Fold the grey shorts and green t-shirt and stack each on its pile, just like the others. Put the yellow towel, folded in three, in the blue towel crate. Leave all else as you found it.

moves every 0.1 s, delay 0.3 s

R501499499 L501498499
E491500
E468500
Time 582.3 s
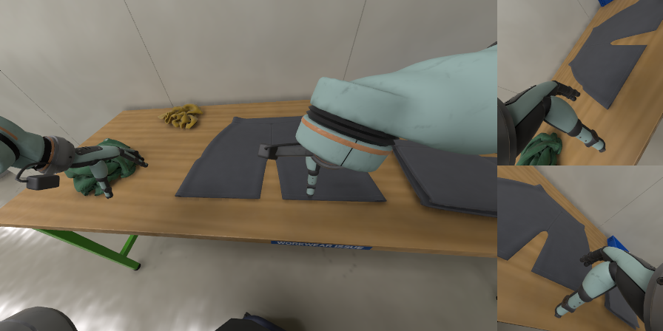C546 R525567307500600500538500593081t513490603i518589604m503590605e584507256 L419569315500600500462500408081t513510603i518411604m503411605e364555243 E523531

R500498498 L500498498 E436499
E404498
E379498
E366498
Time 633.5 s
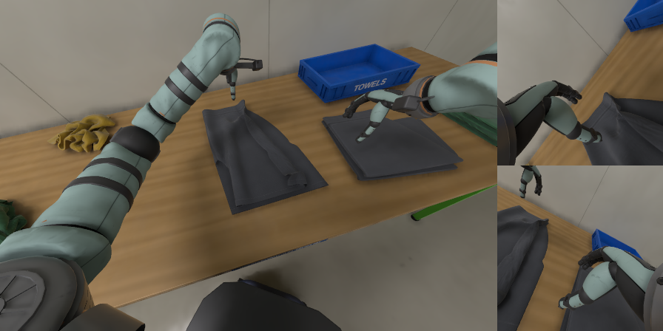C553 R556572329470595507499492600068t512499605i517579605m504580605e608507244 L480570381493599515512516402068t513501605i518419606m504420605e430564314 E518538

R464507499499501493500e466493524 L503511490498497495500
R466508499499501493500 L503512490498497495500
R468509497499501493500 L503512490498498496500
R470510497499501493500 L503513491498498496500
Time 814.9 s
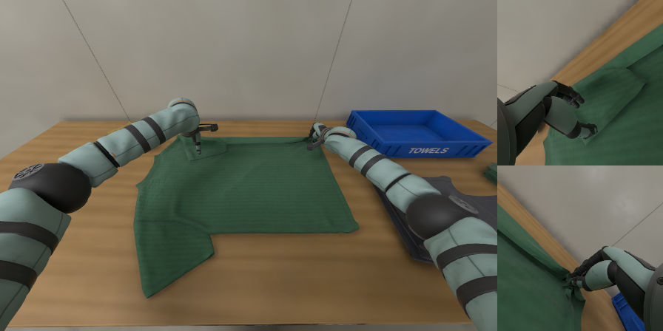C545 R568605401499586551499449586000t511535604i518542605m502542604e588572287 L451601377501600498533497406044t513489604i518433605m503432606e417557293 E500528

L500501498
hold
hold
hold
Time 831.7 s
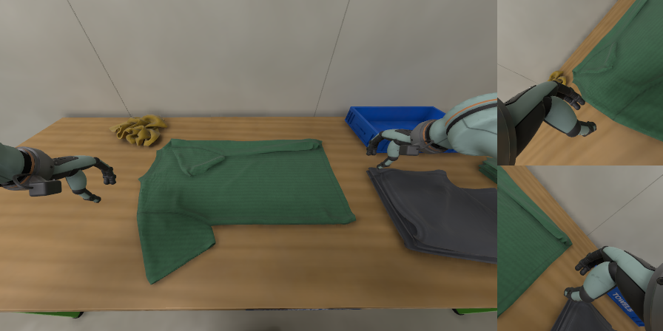C545 R585576333500600508500492600036t513515604i518563606m504564605e629540246 L418576307501600499501499400036t513485605i518436605m504436605e370524227 E500528

hold
hold
hold
hold
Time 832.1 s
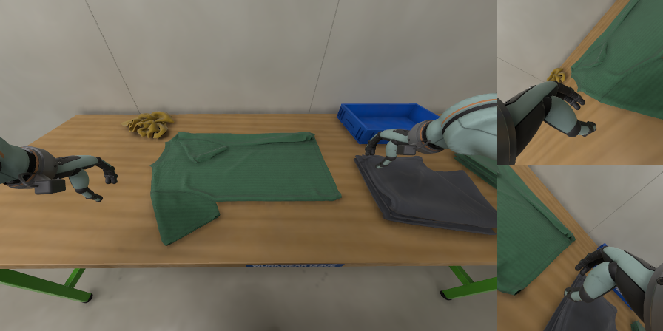C544 R585575336500600510500490600036t513515604i518563606m504564605e629542251 L418576310501600500501500400036t513485605i518436605m504436605e370526232 E500528

hold
hold
hold
hold
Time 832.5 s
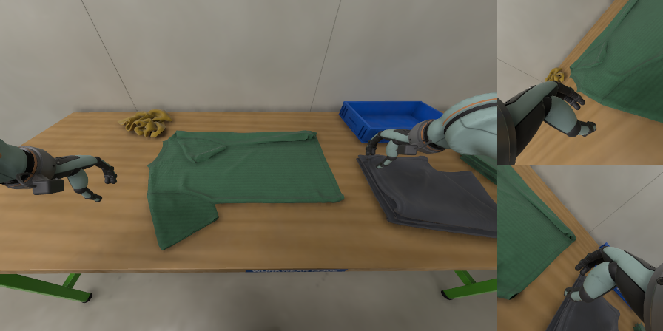C545 R585576334500600509500491600036t513515604i518563606m504564605e629541246 L418576308501600499501499400036t513485605i518436605m504436605e370525227 E500528

hold
hold
hold
hold
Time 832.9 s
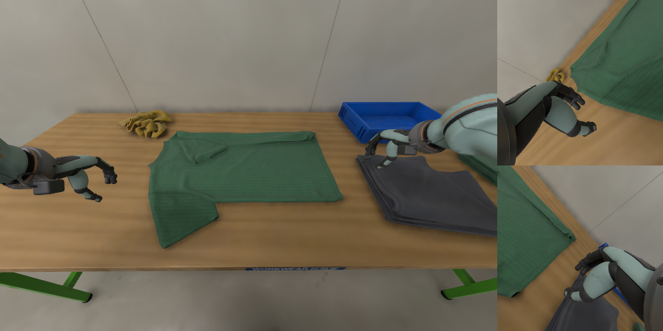C544 R585576335500600509500491600036t513515604i518563606m504564605e629541247 L418576309501600499501499400036t513485605i518436605m504436605e370525228 E500528

hold
Le502497502
hold
Le503494501
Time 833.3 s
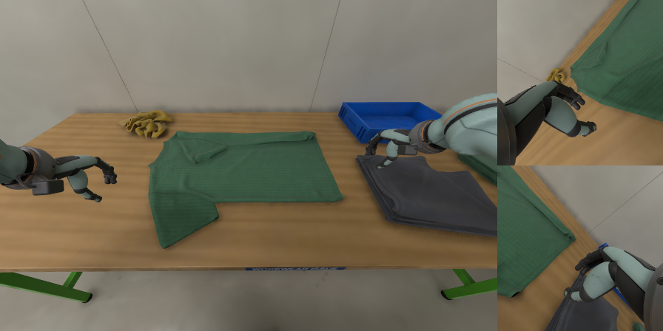C544 R585576335500600509500491600036t513515604i518563606m504564605e629541247 L418576309501600500501500400036t513485605i518436605m504436605e370525228 E500528

Le505490500
Le507487499
Le511481499
R499500499500498500500 L502500498e511481500
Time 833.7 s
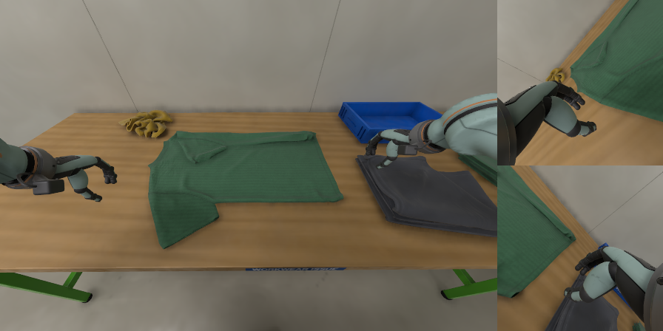C544 R585576335500600509500491600036t513515604i518563606m504564605e629541247 L418576309500600500501500400036t513485605i518436605m504436605e371522227 E500528

R497504498500495500500 L506504496500501500500e504494504
R494508497500492500500 L510508494500503500500
R491510497499490500500 L513511494501503500500
R489512497499488500500 L516513493501503500500
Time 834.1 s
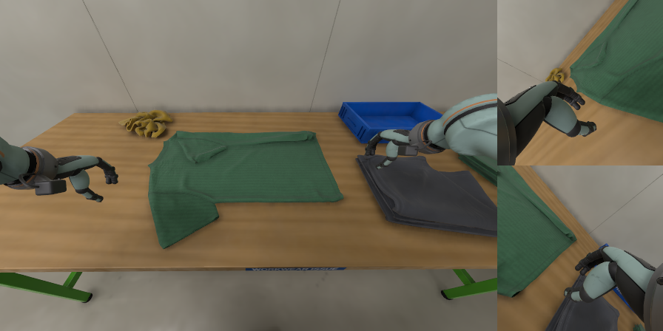C544 R585576334500600509499491600036t513515604i518563606m504564605e629541247 L418576309500600500501500400036t513485605i518436605m504436605e376513226 E500528

R488515497499486499500 L518514492501504499500
R488515497499485499500 L519515491501504499500
R489515496499485500500 L520515491501504500500
R488515496499485500500 L521515492501504500500
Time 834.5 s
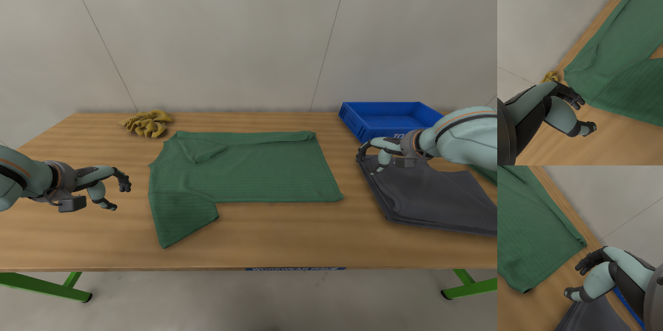C544 R581582333499600507481493598036t513515604i518563606m504564605e629543247 L425582307500600500496500400036t513485605i518436605m504436605e375516230 E500528

R488516497499484500500 L521515492500504500500
R488516497499484500500 L520516492500505499500
R488515497499485500500 L520516492501505499500
R487514496499486499500 L519515492501504500500
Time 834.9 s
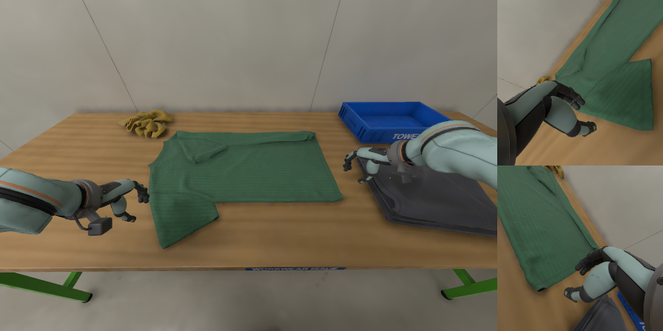C544 R575590332499600506458494591036t513515604i518563606m504564605e629547249 L434590303500600502490501401036t513485605i518436605m504436605e381510236 E500528

R488513496499487499500 L518514492501503500500e509506523
R491512497499488500500 L516512493501503499500e503511519
R492510497499490500500 L512509495500503499500e502511515
R494506498500493500500 L508506496e501509511
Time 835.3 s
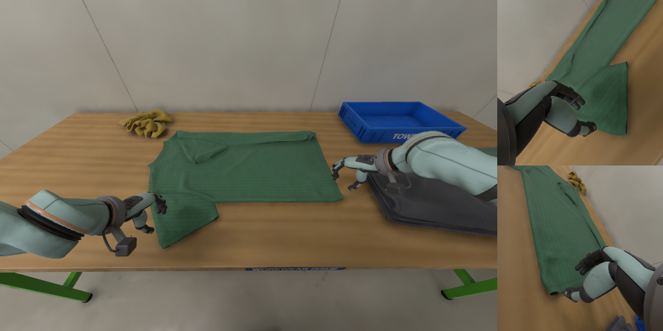C544 R570597331499600504439496579036t513515604i518563606m504564605e628553251 L443597300500600502483502401036t513485605i518436605m504436605e388508246 E500528

R497502498500497500500
hold
R500498499
hold
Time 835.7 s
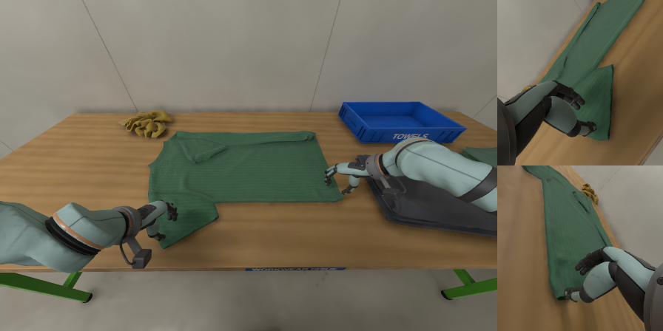C544 R567601330498600502429497570036t513515604i518563606m504564605e627558254 L448601299500600502480502402036t513485605i518436605m504436605e389512252 E500528

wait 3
R500499500 L499499500
hold
L500499499
R499498499
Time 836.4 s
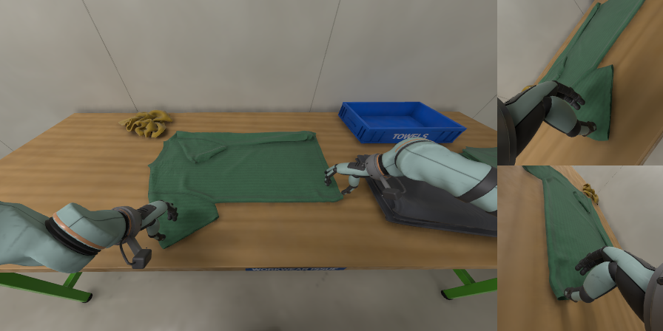C544 R567602330498600502429497570036t513515604i518563606m504564605e627558254 L448602299501600502480502402036t513485605i518436605m504436605e388512252 E500528

R499499499 L500500499
R498508499 L499508499501501500500e500508507
R497516499 L499516498e498515511
R497512500 L499513498e499512509
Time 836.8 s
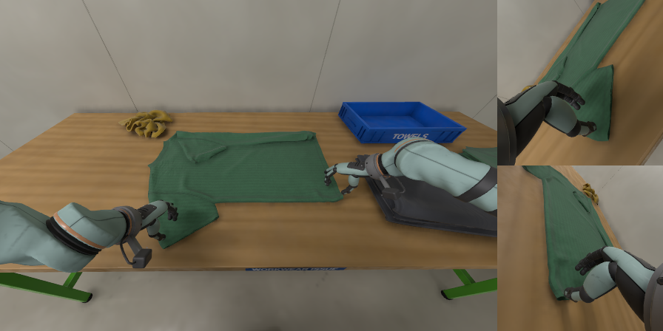C544 R567602331498600502429497570036t513515604i518563606m504564605e626558254 L448602299501600502480502402036t513485605i518436605m504436605e388512253 E500528

Le500505504
hold
R500498498
hold
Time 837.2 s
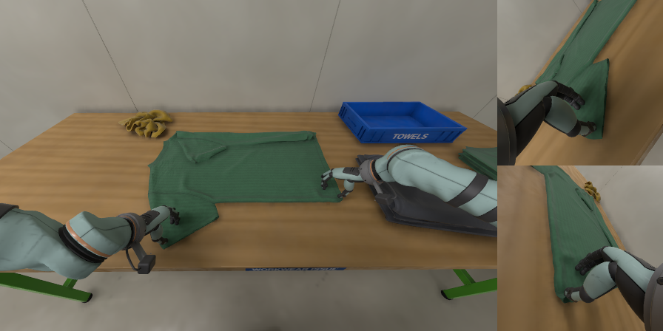C544 R566607331498600502429497570036t513515604i518563606m504564605e626561254 L448607298500600503479503402036t513485605i518436605m504436605e388517255 E500528

hold
hold
L500499499
R500499499 L500500499
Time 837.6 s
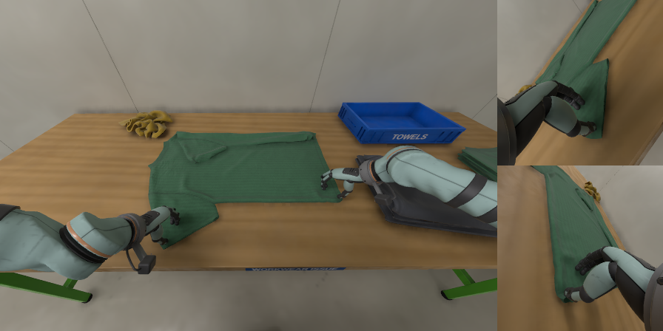C544 R566607331498600502429497570036t513515604i518563606m504564605e626561255 L448607299501600503479503402036t513485605i518436605m504436605e388517256 E500528

R500500499 L500501499
R499500499 L500501499
R499500499 L500501499
L499501499
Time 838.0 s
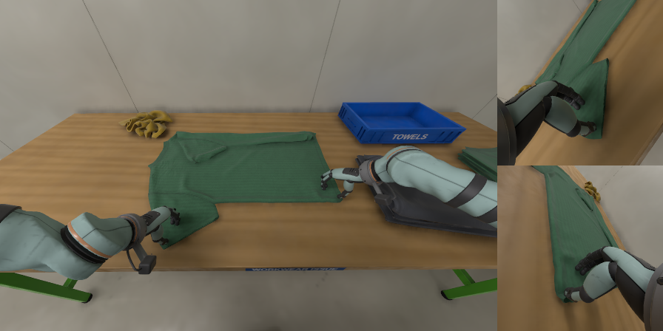C544 R566608331498600502429497570036t513515604i518563606m504564605e626561255 L448608299501600503479503402036t513485605i518436605m504436605e388517256 E500528

R500499499 L499501499
R500500499
hold
hold
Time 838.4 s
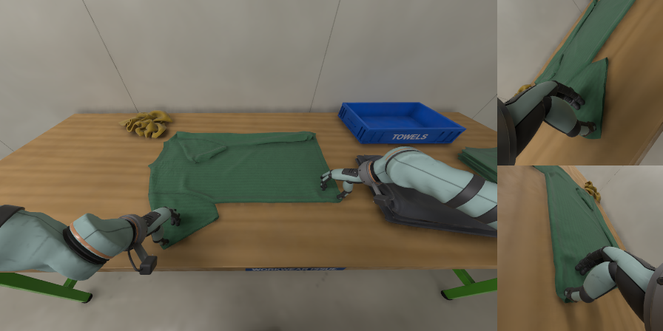C544 R566608331498600502429497570036t513515604i518563606m504564605e626562255 L448609299501600503479503402036t513485604i518436605m504436605e388518257 E500528

R499500499
hold
Lt499500500
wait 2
Rt501504500i500495500m500496500 Lt500496500i500505500m500505500
R500500500t500505500i500494500m500495500 Lt500495500
Ri500494500 Li500505500m500505500
Rt500504500i500494500m500495500 Lt500496500i500506500m500506500
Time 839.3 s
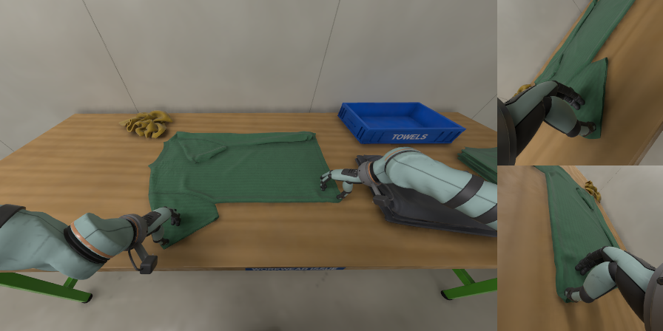C544 R565608331498600502429497570036t512515604i518563606m504564605e626562255 L448609299501600503479503402036t513485604i518436605m504436605e388518257 E500528

Rt500504500i500494500m500495500 L500501500t500496500i500506500m500506500
Ri500494500m500495500 Lt500496500i500506500m500506500
R500501499t500504500i500494500m500495500 Lt500495500i500506500m500506500
Rt501504500i500493500m500495500 Lt500495500i500506500m500506500
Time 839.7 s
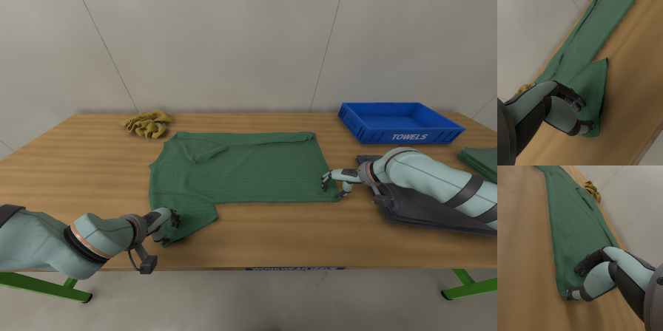C544 R566608331498600502429497570027t512519604i518557606m504559605e626562255 L448609299501600503479503402027t513482604i518442606m504442606e388518257 E500528

Rt501505500i500493499m500495500 Lt500495500i500507500m500506500
R499500500t501505500i500493499m500495500 Lt500494500i500507500m500506500
Rt500505500i500493499m500495500 L499500499t501494499i500507499m500506499
Rt500505500m500495500 Lt501494499i500508498m500507499
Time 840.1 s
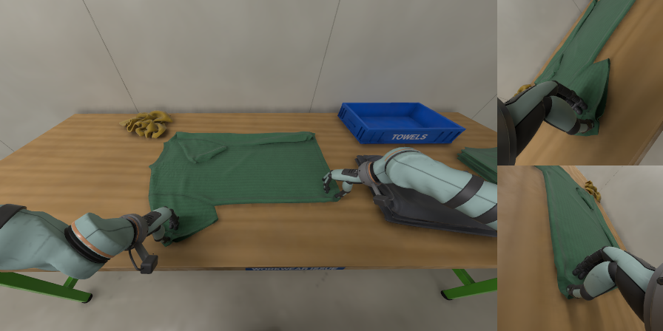C544 R566608331498600502429497570019t512521604i518551606m504553605e626562255 L448609299501600503479503402019t512480605i518448606m504448606e388518258 E500528

R500501499t500505500i500495499m500495500 L499501499t500494500i500507498m500506499
Rt500506500i500496499m500495500 Lm500505500
R500500499t501506500m500494500 Lt500496500m500505500
Rt501507500m500494500 L500501500t500494500
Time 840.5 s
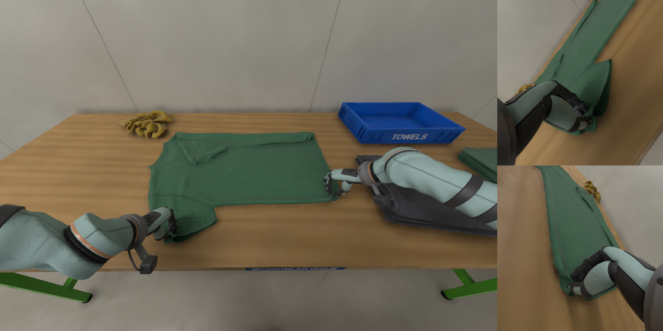C544 R566608331498600502429497570006t512526605i518542605m504547605e626562255 L448609299501600503479503402005t513474604i518457605m503455605e388518257 E500528

R499501500t501507498i499496498m500497498 Lt500493499
Rt502519493i498488495m500494496 Li499501500m500502499
Rt504530486i497481490m501490494 Lt502482493i498510496m501507496
Rt505533484i496478488m501489494 Lt503472487i497517491m501510494
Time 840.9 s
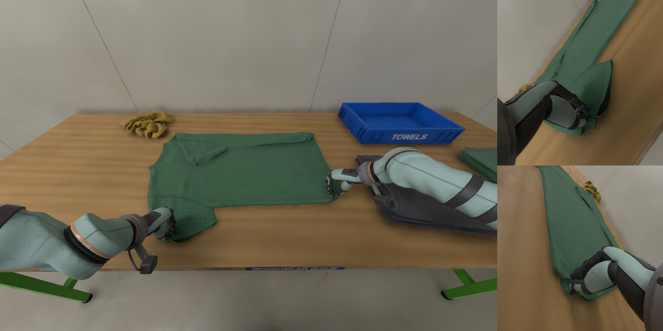C544 R566608331498600502429497570001t512528606i518541605m503542606e626562255 L448609299501600503479503402000t513471605i518460605m503460606e388518257 E500528

L499501499t504469484i498520489m501512493
R500501499
Rt506531484i498487491
Ri498488493m500489494 L500500499
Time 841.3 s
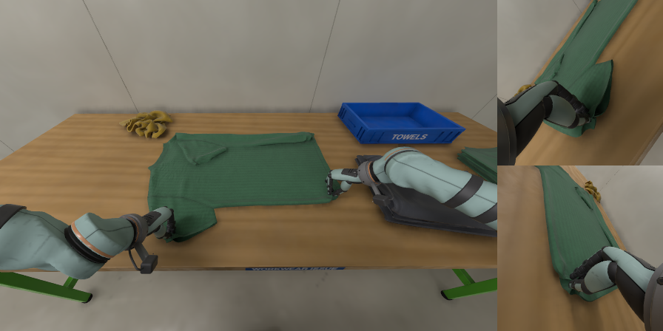C544 R566608332498600502429497570000t511530605i518539605m503540605e625562255 L448609299501600503479503402000t512470605i517460605m504461606e388518257 E500528

hold
hold
L499501499
R500501500
Rt506527486
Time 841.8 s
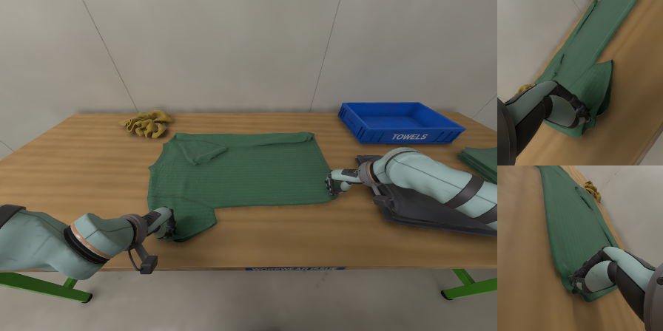C544 R566609331498600502429497570000t510534604i517533602m504541606e626562255 L448609299501600503479503402000t512469605i518460605m504462605e388518257 E500528

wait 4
R500500499
hold
hold
R500501499
hold
hold
hold
R500498500499500500500 L500492502
R500495500 L500483506499500500500
R500493500 L499478507
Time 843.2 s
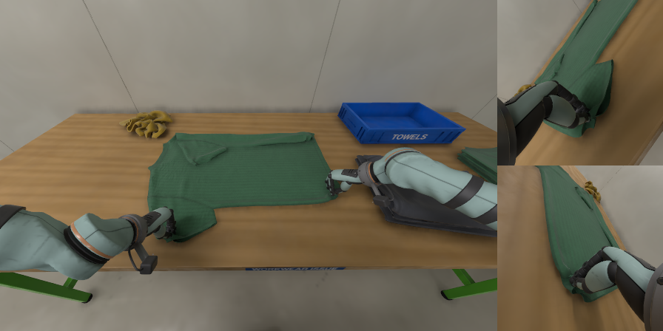C544 R566609331498600502429497570000t510534604i517533602m504541606e626562255 L448609299501600503479503402000t512469605i518460605m504462605e388518257 E500528

R500492499500501500500 L499478505
L500486502
L500494500
hold
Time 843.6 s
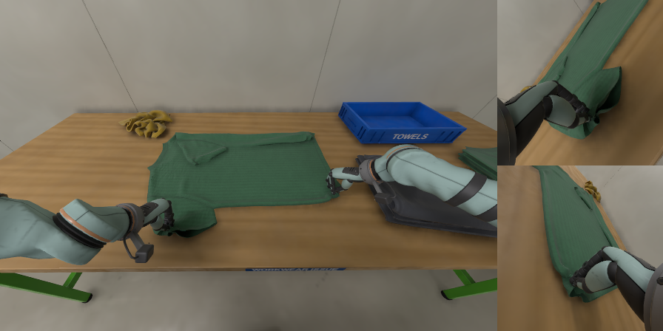C544 R566607331498600501429498570000t510535603i517533602m503541606e626561255 L448603301501600502479502402000t512469605i518460605m504462605e388514253 E500528

hold
hold
hold
hold
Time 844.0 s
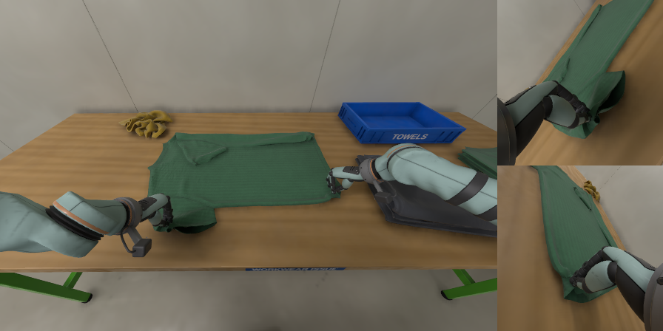C544 R566606331498600501429498571000t510535603i517533602m503541606e626561255 L448599302501600502479502402000t512469605i518460605m504462605e387513252 E500528

R500498499500501500500 L499494505500499500500
R500498500500503499500 L499488511
R500497500500505499500 L500484517499498501500
R499496499499505499500 L500482521499498501500e507495504
R499496500499506499500 L500481524499498500500e504501505
R499495500500508499500 L499483525499498500500e507499507
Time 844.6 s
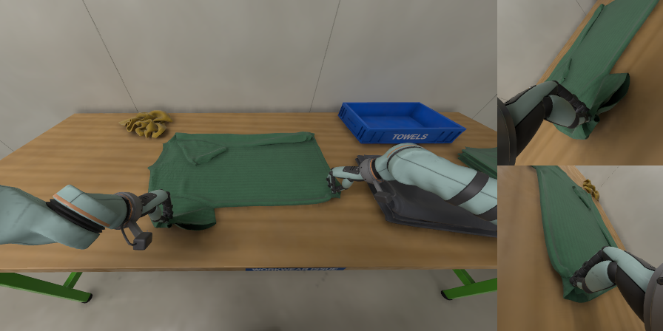C544 R566606331499600501431498572000t510535603i517533602m503541606e626560255 L448597304501600502480502402000t512469605i518460605m504462605e388512251 E500528

R500494501500510500500 L499485526500497500500e508500510
R500494502500512500500 L499486527501497500500e508502511
R499493503500514500500 L499487528501497500500e507506513
R499492504500514500500 L500488528500497500500e508506514
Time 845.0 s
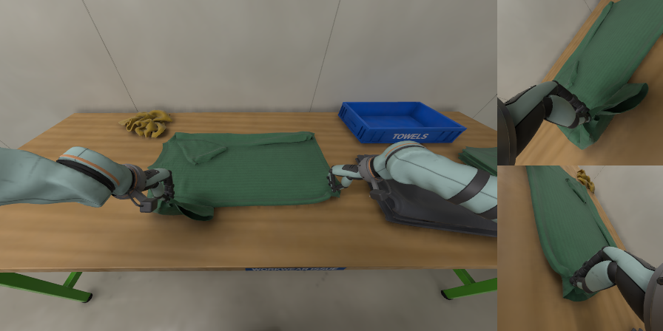C544 R566605331500600500439500579000t510535603i517533602m503541606e626559256 L448590315500600500483500401000t512469605i518460605m504462605e391510253 E500528

R499491505500513500500 L499490527501497500500e509507515
R499492505500512500500 L499492526501497500500e509508515
R500493504501510500500 L499493522501497500500
R500494503501508500500 L500495516501498500500
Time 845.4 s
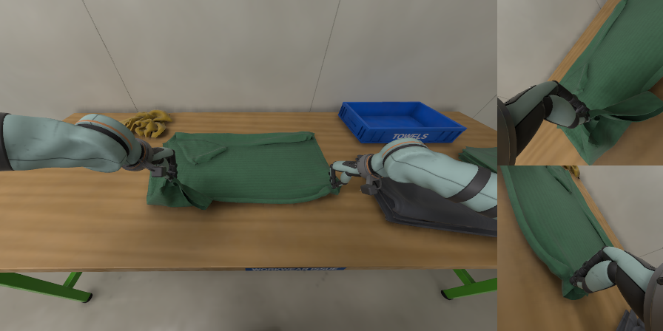C544 R565602333500600500456500590000t510536603i517533602m503541606e625557257 L448584328500600499488499401000t512469605i518460605m504462605e394511258 E500528

L500497508
R499497499500501500500
hold
hold
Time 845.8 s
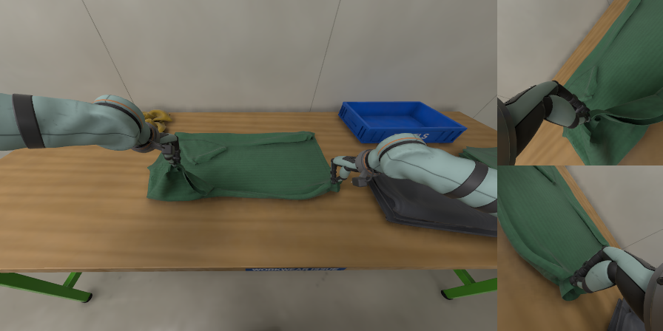C545 R565599335500600500471500596000t510536603i517533602m503541606e624556259 L448582338499600500492500400000t512469605i518460605m504462605e398513262 E500528

hold
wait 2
R499499499 L498499498
R496499499 L496499496500499500500 B501500498
R493498498500499499500 L493498493 B503499494
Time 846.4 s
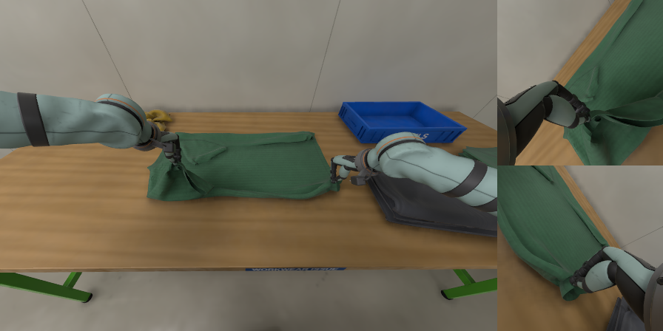C544 R565599336500600500471500596000t510536603i517533602m503541606e624556259 L448582339499600500492500400000t512469605i518460605m504462605e398513263 E500528

R490498497500498499500 L490499490500498500500 B506499491
R488499497500498500500 L488499488500498500500 B508498489
R485500497500497500500 L485499486499497500500 B509498487
R482499496500497500500 L482499483499496500500 B510498484
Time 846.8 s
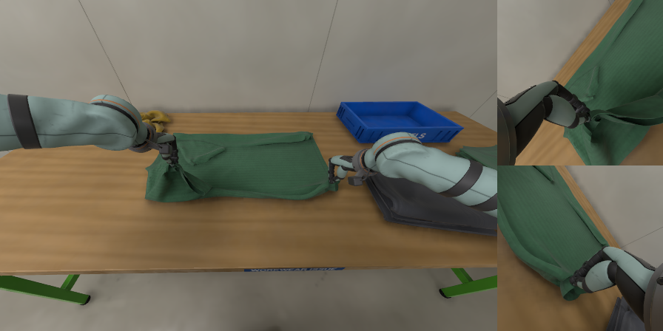C544 R563599335500600500470500595000t510536603i517533602m503541606e623557261 L446582337500600500493500400000t512469605i518460605m504462605e396513261 E500528

R480498495500497501500 L480498480500497500500 B511498482
R477498494500496500500 L478498478500496500500 B512497481
R477498493500496500500 L477499476500496500500 B513497480
R476498493500495500500 L478499475500496500500 B514497478
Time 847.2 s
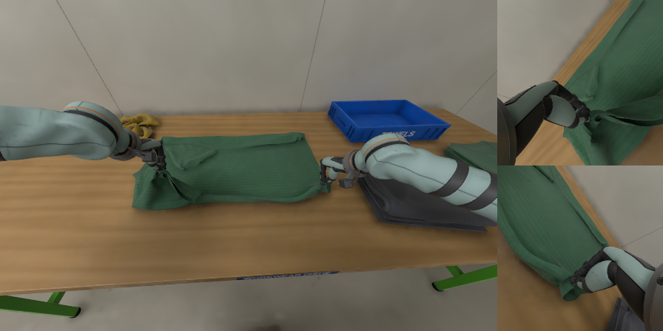C544 R556599334500600500466500594000t510536603i517533602m503541606e620558263 L438582330500600500498500400000t512469605i518460605m504462605e390513254 E500528

R476499493500495500500 L478499475499495500500 B514497478
R476499492500496500500 L478499474499495500500 B514496478
R476498491500496501500 L478498473500496501500 B514496478
R478498491500496501500 L480498474500496501500 B513497479
